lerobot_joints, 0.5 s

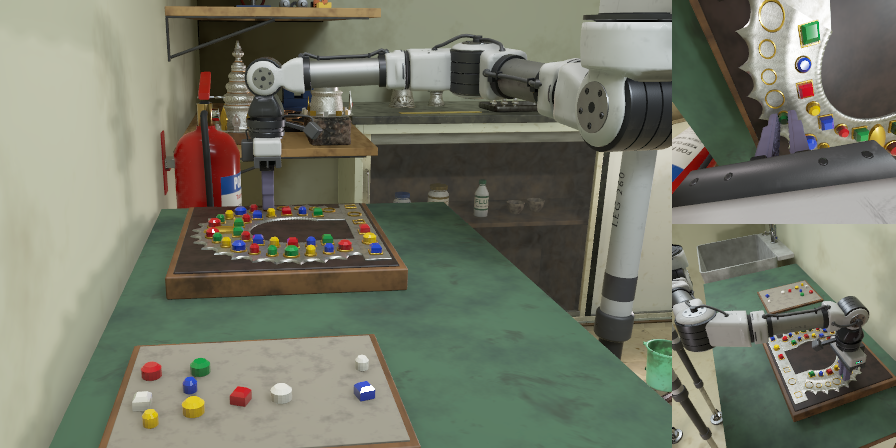R joints 86 94 -94 77 95 -87 -6, 646 -455 57, 0 -1 -100, 7 100 -1, 13. Torso joints 593. Base. Camera 743 753 364, -17 -94 -28, -98 18 1
{"j1.pos": 86.3, "j2.pos": 94.1, "j3.pos": -94.2, "j4.pos": 76.6, "j5.pos": 94.6, "j6.pos": -86.9, "j7.pos": -6.0, "grip.pos": 12, "t1.pos": 593.4, "forward.pos": 0.0, "left.pos": 0.0, "turn_left.pos": 0.0}

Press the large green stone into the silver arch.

{"j1.pos": 86.2, "j2.pos": 95.8, "j3.pos": -94.9, "j4.pos": 76.5, "j5.pos": 96.4, "j6.pos": -86.9, "j7.pos": -6.2, "grip.pos": 25, "t1.pos": 590.6, "forward.pos": -0.1, "left.pos": 0.0, "turn_left.pos": 0.0}
